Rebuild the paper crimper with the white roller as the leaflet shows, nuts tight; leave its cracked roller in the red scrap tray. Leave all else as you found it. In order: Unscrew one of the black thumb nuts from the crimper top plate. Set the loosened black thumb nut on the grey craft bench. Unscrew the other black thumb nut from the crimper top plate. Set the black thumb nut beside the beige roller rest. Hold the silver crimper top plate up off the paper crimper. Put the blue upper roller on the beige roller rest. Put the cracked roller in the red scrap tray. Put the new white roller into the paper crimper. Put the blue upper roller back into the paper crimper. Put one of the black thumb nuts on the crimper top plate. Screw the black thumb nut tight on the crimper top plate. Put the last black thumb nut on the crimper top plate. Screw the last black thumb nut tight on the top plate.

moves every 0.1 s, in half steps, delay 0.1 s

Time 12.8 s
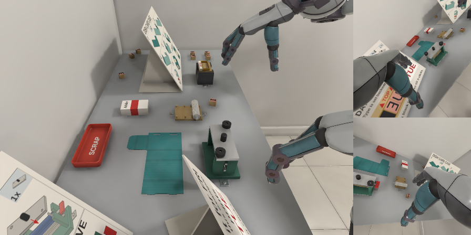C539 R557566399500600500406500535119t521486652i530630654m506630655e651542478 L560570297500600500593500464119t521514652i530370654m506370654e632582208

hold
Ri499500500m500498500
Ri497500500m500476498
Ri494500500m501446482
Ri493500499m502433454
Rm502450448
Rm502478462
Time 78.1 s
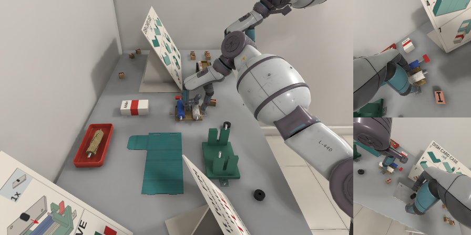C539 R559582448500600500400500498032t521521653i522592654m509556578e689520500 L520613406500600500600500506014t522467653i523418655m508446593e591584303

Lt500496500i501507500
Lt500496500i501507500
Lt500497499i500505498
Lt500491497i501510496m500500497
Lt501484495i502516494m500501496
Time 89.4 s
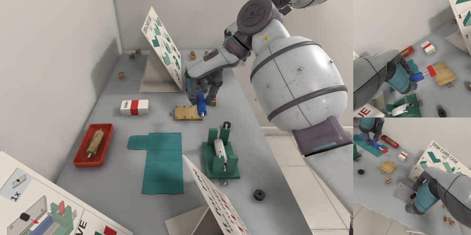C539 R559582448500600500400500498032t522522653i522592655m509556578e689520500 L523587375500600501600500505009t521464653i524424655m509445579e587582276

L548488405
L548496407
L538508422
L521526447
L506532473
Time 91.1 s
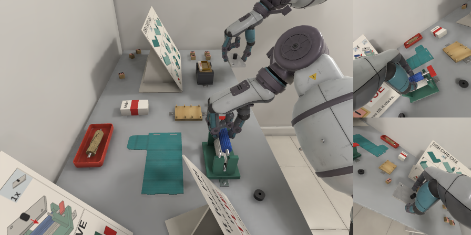C539 R559582448500600500400500498032t522522653i522592655m509556578e689520500 L533597351501600501600499506009t521464653i524423655m509445579e599588253

L500538500
L500522500
hold
hold
hold
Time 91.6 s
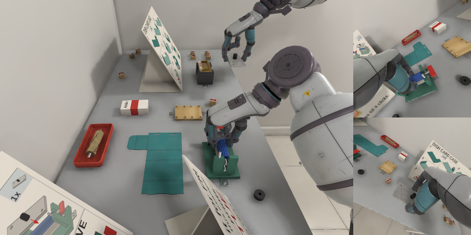C539 R559582448500600500400500498032t522522653i522592655m509556578e689520500 L533604351501600501600499506009t521464653i524424655m509445579e602590252

hold
Lt501491498i501509498
Lt501500500i500501500
Lt500501500i500499500
Rt503521496 Lt500501500
Li500499500
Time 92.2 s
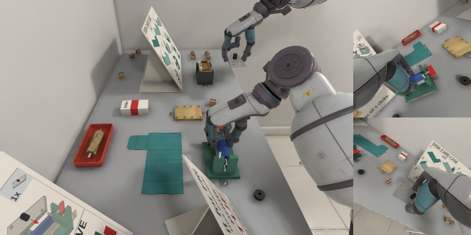C539 R559582448500600500400500498032t522522654i522592655m509556578e689520500 L533604351500600501600499506012t521466653i523422655m509445579e602590252

Lt500501500
Lt500505500i499495500m500500501
Lt500507500i499492499m500501506
Lt500504500i499494499m500501505
Lt500501500m500501509
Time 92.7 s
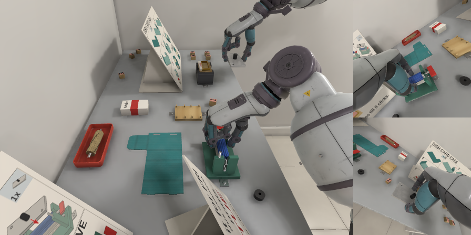C539 R559582448500600500400500498032t523522654i522592655m509556578e689520500 L533604351500600501600499506021t521471653i522415655m509446584e602590252

Lt500498500
Lm500500506
R496500484 L500486500
R488500457 L500462500m500500503
R480502424 L502432498
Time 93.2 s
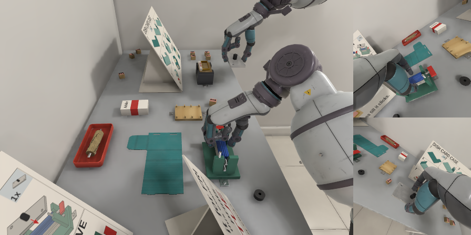C539 R558582445500600500400500498032t523522654i522592655m509556578e687521499 L533600351500600501600500506019t521470653i522414655m509446591e601589252

R473502403 L503414496e465474513
R470504393 L509416477
R467502389t500521496e417520469 L519436447
R469504387e415520465 L530462419500502500500
R469500387e414520461 L534480407500504500500
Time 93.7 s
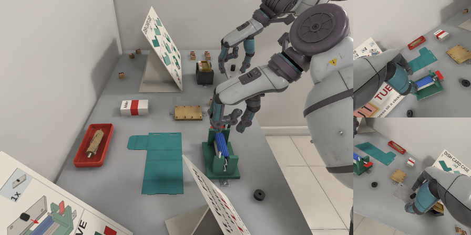C539 R550583419500600500400500498032t522522654i522592655m509556578e668526492 L537583342500600501600500506019t521469653i522414655m509446592e597584247

R471504387e413524455 L537492400498504498500
R469504389e413522451 L537496402498504498500
R469504391e414520445 L535496402
R469504391e415520441 L536496404500502498500
R469500389e417520436 L536494404498502498500
